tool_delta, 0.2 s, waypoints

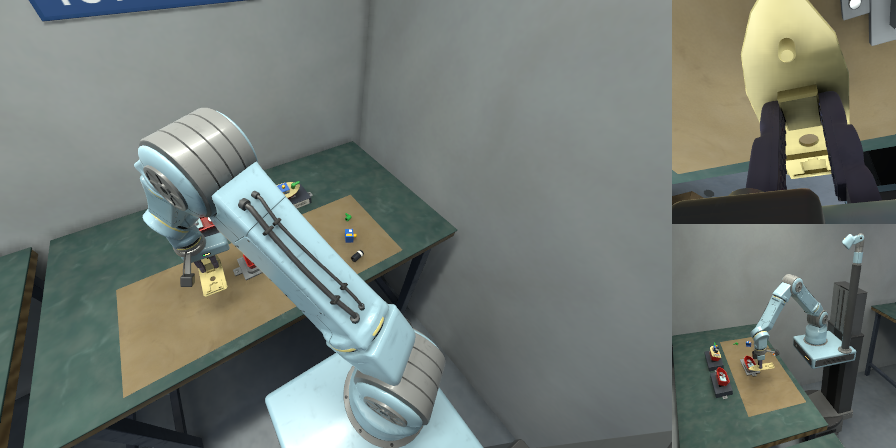R -343 609 400, 0 100 0, 90 0 44, 21. Base. Camera 714, 0 74 67, 100 0 0

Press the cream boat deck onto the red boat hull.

R498530500500499537480 B500500500
